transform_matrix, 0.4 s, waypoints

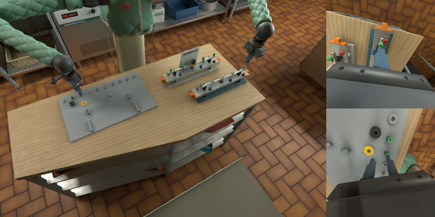R 574 -446 79, 0 0 -100, -89 -46 0, 30. L 716 581 162, 0 0 -100, 99 15 0, 0. Base. Camera 1357 -246 938, -50 22 -84, 33 94 5
right matrix: 0.464 -0.886 0.001 0.574 -0.886 -0.464 0.003 -0.446 -0.002 -0.003 -1.000 0.079; gripper: 0.030
left matrix: -0.154 0.988 -0.002 0.716 0.988 0.154 -0.003 0.581 -0.003 -0.003 -1.000 0.162; gripper: 0.000
base: 0.000 0.000 0.000

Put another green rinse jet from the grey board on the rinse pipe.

right matrix: 0.484 -0.875 -0.002 0.559 -0.875 -0.484 -0.005 -0.500 0.003 0.004 -1.000 0.073
left matrix: -0.154 0.988 -0.002 0.716 0.988 0.154 -0.004 0.580 -0.003 -0.002 -1.000 0.163
